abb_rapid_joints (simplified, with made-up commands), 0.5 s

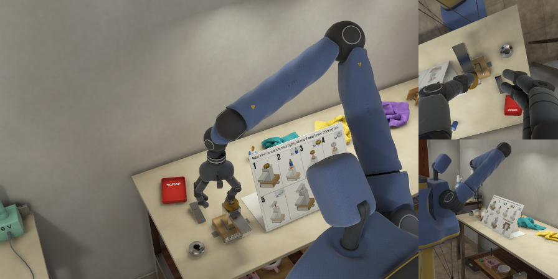R joints 136 17 -108 124 -62 35 139, 532 52 208, -1 1 -100, 51 86 0, 56, tips 0 -40 176, 15 39 178, -15 39 178. Torso joints 524. Camera -303 623 1316, 64 -42 -64, -56 -83 -2
MoveAbsJ [135.9,17.2,-107.7,123.7,-61.7,34.5,139.2], v10, fine, tool0;
g_MoveTo 56.1;
Set_thumb [0.0,-39.9,176.2];
Set_index [15.2,38.6,177.9];
Set_middle [-15.2,38.6,177.9];
Set_torso [524.0];

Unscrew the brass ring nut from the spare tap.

MoveAbsJ [134.2,22.8,-111.7,128.4,-62.0,30.0,138.1], v200, fine, tool0;
g_MoveTo 56.4;
Set_thumb [0.0,-39.6,176.3];
Set_index [15.2,38.8,177.9];
Set_middle [-15.2,38.8,177.9];
